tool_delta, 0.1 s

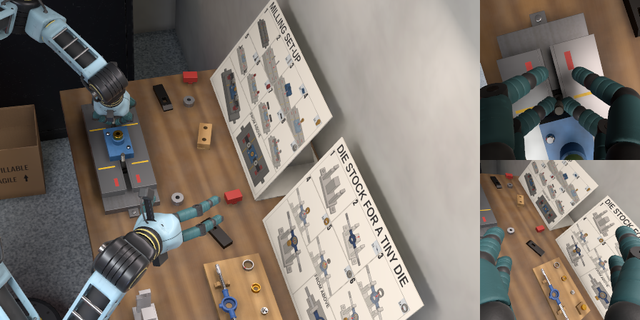R -3 1189 870, 42 40 81, 88 -39 -26, 112, tips 19 -66 131, 19 66 131, -19 66 131, -19 -66 131. L -186 1463 1351, -1 91 41, 100 0 2, 23, tips 19 20 131, 19 -20 131, -19 -11 129, -19 9 128. Base. Camera 2387, 7 76 64, 100 -8 0

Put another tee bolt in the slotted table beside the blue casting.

R500500500 L498500500500500500501t500500500i500500500m500516492r500485492 B500500500
